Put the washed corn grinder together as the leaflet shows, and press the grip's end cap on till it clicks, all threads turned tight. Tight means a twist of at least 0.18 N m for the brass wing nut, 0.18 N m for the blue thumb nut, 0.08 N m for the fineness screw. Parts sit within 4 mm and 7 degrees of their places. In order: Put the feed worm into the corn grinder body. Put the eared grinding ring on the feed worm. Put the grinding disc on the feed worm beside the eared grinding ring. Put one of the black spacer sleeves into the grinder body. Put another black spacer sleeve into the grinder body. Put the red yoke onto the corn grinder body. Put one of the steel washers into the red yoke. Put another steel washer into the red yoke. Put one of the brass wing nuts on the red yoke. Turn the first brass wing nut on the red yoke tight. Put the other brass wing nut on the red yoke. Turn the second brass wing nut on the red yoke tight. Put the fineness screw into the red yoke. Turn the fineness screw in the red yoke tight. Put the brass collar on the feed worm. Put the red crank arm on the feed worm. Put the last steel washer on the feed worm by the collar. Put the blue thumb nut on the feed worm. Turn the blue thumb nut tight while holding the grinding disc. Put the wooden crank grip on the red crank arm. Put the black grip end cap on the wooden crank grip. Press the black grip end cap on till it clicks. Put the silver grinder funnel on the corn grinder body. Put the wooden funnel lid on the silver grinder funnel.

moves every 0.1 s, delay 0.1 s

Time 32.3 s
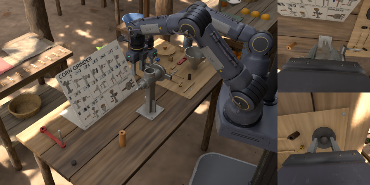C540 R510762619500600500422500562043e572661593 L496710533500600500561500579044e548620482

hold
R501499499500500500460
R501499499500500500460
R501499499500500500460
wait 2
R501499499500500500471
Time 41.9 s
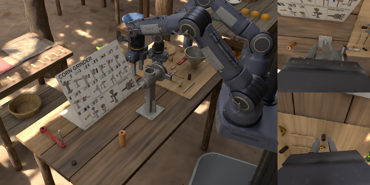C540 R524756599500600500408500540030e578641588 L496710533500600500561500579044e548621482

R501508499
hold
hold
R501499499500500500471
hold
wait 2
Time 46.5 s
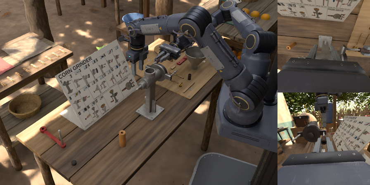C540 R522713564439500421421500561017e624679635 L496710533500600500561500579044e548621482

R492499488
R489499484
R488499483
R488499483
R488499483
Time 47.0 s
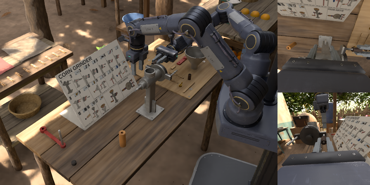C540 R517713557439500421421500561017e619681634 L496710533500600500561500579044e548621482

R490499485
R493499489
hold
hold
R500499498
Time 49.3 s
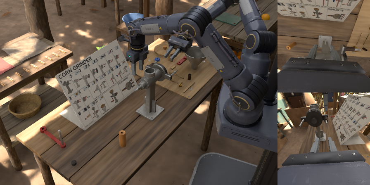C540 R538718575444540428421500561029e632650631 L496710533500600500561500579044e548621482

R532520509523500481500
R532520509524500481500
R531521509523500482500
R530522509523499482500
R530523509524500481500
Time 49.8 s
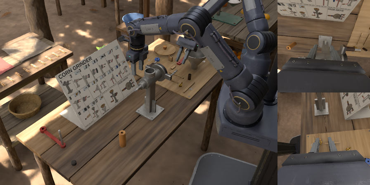C540 R555730581465582454422501562029e627624613 L496710533500600500561500579044e548620482

R530523509523500481500
R530526511523500482500
R528529514523500482500
R520526513518500486500
R511522509512500491500
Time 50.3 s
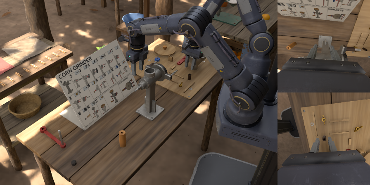C540 R569744588495600493422500562029e609614591 L496710533500600500561500579044e548620482

R505514505
R503505501502500498500
hold
hold
R500508500
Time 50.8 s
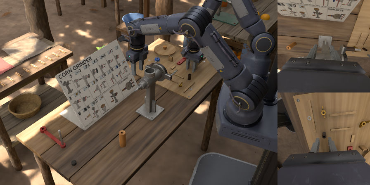C540 R571748590500600500422500563029e599616584 L496710533500600500561500579044e548620482

R500516501
R500519500
R501519500
R501517500
R501515499
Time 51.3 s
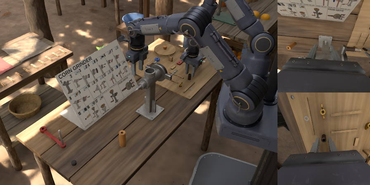C540 R571757591501600500422500563029e592622585 L496710533500600500561500579044e548620482

R500508499
hold
R501499500
R501499500500500500471
hold
hold
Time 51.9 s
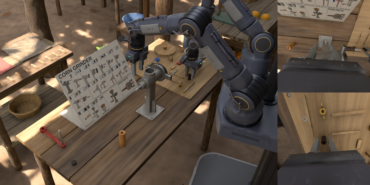C540 R571760591501600500422500563029e589625586 L496710533500600500561500579044e548620482

R501500499
hold
hold
hold
hold
R501488499e511492502
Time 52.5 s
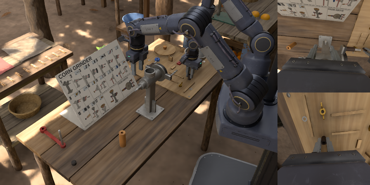C540 R571760591500600500422500563016e589625586 L496710533500600500561500579044e548620482

R501474499499500501500e523481501
R499458497497501503500e540471504
R498448492493503505500
R495443487488505509500
R493447481483506512500
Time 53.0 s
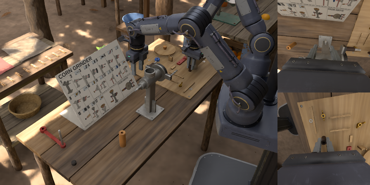C540 R570741588494600493424500565016e606614588 L496710533500600500561500579044e548621482

R491457477478508514500
R490467475476508514500
R490475476476508514500
R490480476475508514500
R490484476474507514500
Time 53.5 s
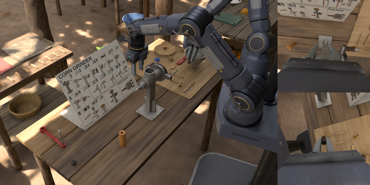C540 R565722576468585458433511573016e631610596 L496710533500600500561500579044e548621482

R490487476473507513500
R489490476473506512500
R489491476473506512500
R489492476473505512500e501546543
R488493475473504511500e498555544
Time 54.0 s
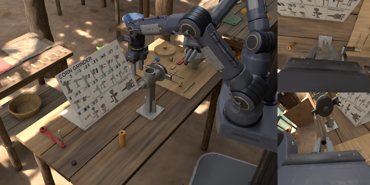C540 R559716563445542428436534569016e636628618 L496710533500600500561500579044e548621482

R486494473473503510500
R484495471474502510500
R483496472480501508500
R485497477487501505500
R491498485494500502500
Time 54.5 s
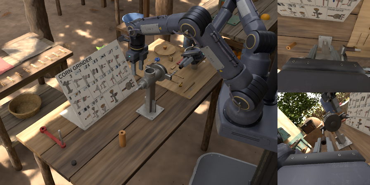C540 R551714550439503421432549555016e631655632 L496710533500600500561500579044e548621482

hold
R501499498500500500500
hold
hold
R500499498
R498500497
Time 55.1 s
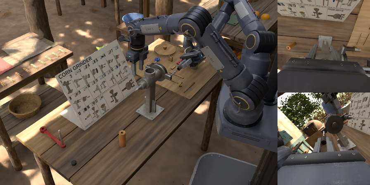C540 R549714548439500421432550553016e628661633 L496710533500600500561500579044e548621482

R497500494
R496499493
R496499492
R496499493
R498499495
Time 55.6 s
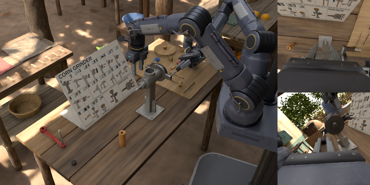C540 R547714545439500421432550553016e626662633 L496710533500600500561500579044e548621482

hold
hold
hold
R496500494
R492500489
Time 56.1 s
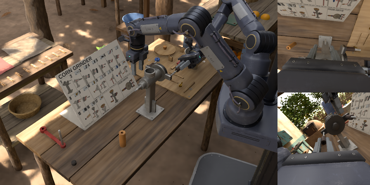C540 R547714544439500421432550553016e625663633 L496710533500600500561500579044e548621482

R489499485
R488499483
R488499482
R488499483
R490499486
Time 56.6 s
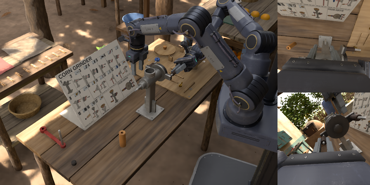C540 R540714536439500421432550553016e618669632 L496710533500600500561500579044e548621482

R493499489
R497500494
hold
R500499498
hold
R500499498500500500513
hold
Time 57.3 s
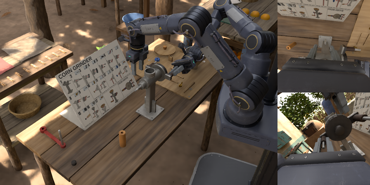C540 R538714533439500421432550553016e614672631 L496710533500600500561500579044e548621482

hold
hold
R503500501
R510499510
R518499521
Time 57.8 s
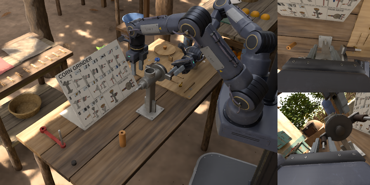C540 R538714533439500421432550553029e614672632 L496710533500600500561500579044e548621482

R524499530
R527497537500500500504
R522488542
R514480547
R505476553
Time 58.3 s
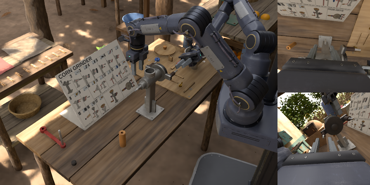C540 R549711550438500421432551553029e629657632 L496710533500600500561500579044e548621482

R498477560501499500500
R495485563504499500500e511478491
R494493565507500499500e506488494
R494503567511500498500e500494497
R496511565514499497500e495500500
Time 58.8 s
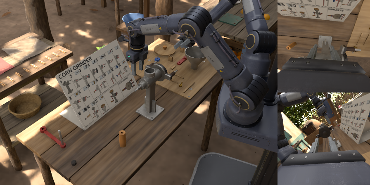C540 R548703582439506421432548556033e637641627 L496710533500600500561500579044e548621482

R499520565518499496500
R503528562521498495500
R507534559525497494500
R511539559528496493500
R516542554529494492500
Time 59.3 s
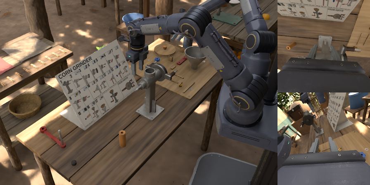C540 R549715617444537426433532567033e633643627 L496710533500600500561500579044e548620482

R521545549530493491500
R527547543530492490500
R533548537529490489500
R537544526525491490500
R538539516521492491500
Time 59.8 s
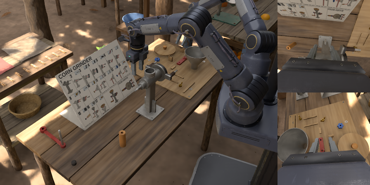C540 R561739643462579451427507568033e626644627 L496710533500600500561500579044e548620482

R528527504513495494500
R515517497507497497500
R506508496
hold
R501499498
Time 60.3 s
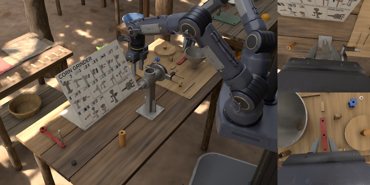C540 R573753647474591467421500562033e626643626 L496710533500600500561500579044e548620482

hold
hold
R500499499
R499503498
R497510496
R495515494e496513505
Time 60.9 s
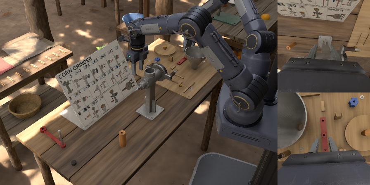C540 R573755646474591467421500562033e626644626 L496710533500600500561500579044e548620482

R494517494e497515506
R495516494e495513505
R496514494
R498510495
hold
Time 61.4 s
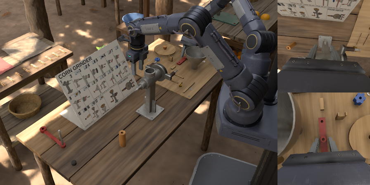C540 R570763644474591467421500562033e624650629 L496710533500600500561500579044e548620482

R500499498
hold
R500499499500499500467
hold
R500499499500500500500
hold
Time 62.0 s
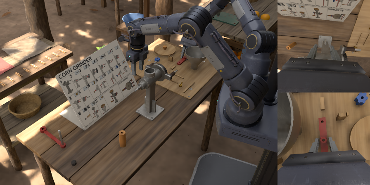C540 R570764643474591466421500561033e623650629 L496710533500600500561500579044e548620482

hold
hold
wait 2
R501486499
R500472499
R497456503
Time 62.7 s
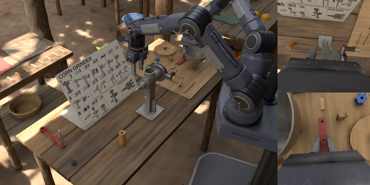C540 R570760644474591467421500562024e624646627 L496710533500600500561500579044e548620482

R495445506499501500500
R493439506495508502500
R492438504491516504500
R492445497487521504500
R492456489484523504500
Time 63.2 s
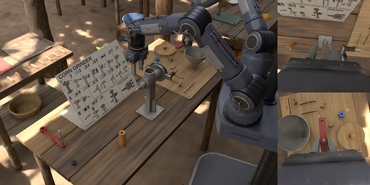C540 R567734646468588464429503571024e628634621 L496710533500600500561500579044e548620482

R492464483481524504500
R492472480480523504500
R492478477479522504500
R492481474479521503500
R491483471477520503500e513495496
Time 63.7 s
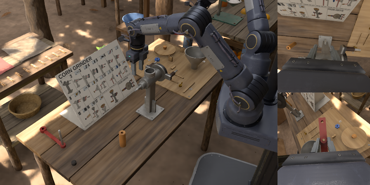C540 R563716638445570456464528589024e636626617 L496710533500600500561500579044e548620482

R490485468476519503500e512498498
R489488465475517503500
R488489460474516502500
R488492457474515502500
R486493452473513502500
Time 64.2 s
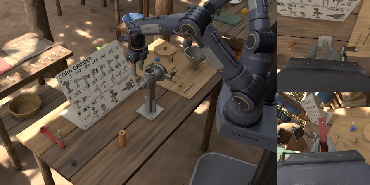C540 R557710621426547452491565576024e641624615 L496710533500600500561500579044e548621482

R485496448473511502500
R483498442473510502500
R483501439475508502500
R482503438477506502500
R481506436479505502500
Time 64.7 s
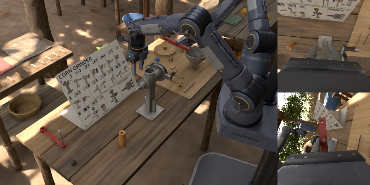C540 R548708592415520452501593536024e640630620 L496710533500600500561500579044e548621482

R481508438483504502500
R482508442486502502500
R484508448488501501500
R486505462491501501500
R489502475495501501500e478526502
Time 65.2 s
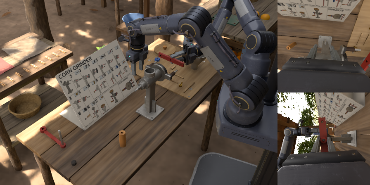C540 R538713561411503454501600505024e623653630 L496710533500600500561500579044e548621482

R495500488498500501500e491515501
R499499496e497505500
Re500500500
hold
hold
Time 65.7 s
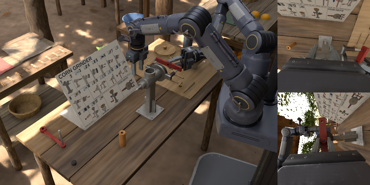C540 R535714555411500454500600500024e617660630 L496710533500600500561500579044e548620482

R500499498
R499499496
R497499494
R496499493
R496499493
R496498493
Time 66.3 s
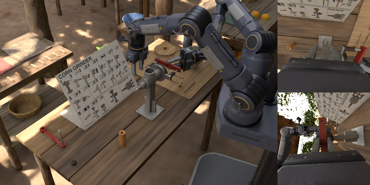C540 R534714553411500454500600500024e615661630 L496710533500600500561500579044e548621482

hold
hold
R501499499
hold
R500499498
R496499494
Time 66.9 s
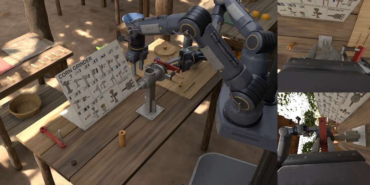C540 R532714551411500454500600500024e613661629 L496710533500600500561500579044e548621482

R493499489
R492499488
R493499489
R496499493
hold
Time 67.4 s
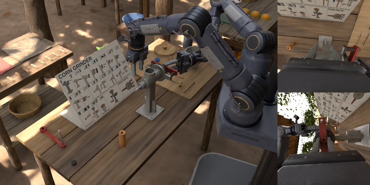C540 R529714547411500454500600500024e608663627 L496710533500600500561500579044e548621482

hold
hold
R500499498500500500510
R500499498500500500509
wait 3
R501500499
R506500506
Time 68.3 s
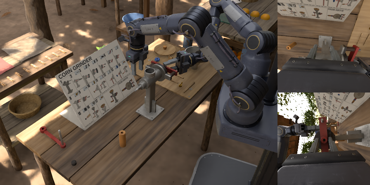C540 R528713546411500454500600500033e607663627 L496710533500600500561500579044e548621482

R514500516
R522502527501500499495
R528506534503500497500
R531515539507500493500
R532527542512499487500
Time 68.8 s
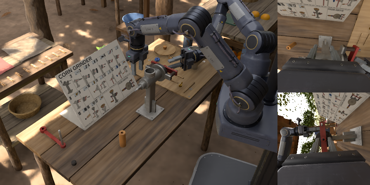C540 R537715557411503455502600502028e619658630 L496710533500600500561500579044e548621482

R527531537516499482500
R521529529520498478500
R516524519521497476500
R513519513520496476500
R513515507520495476500
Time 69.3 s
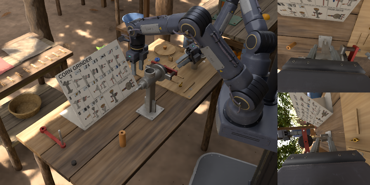C540 R550730575421545459534588532028e630636623 L496710533500600500561500579044e548621482

R513513503519494476500
R513511499518494476500e497490491
R512511499517495478500e497502502
R516512494516494478500
R519514490516493476500
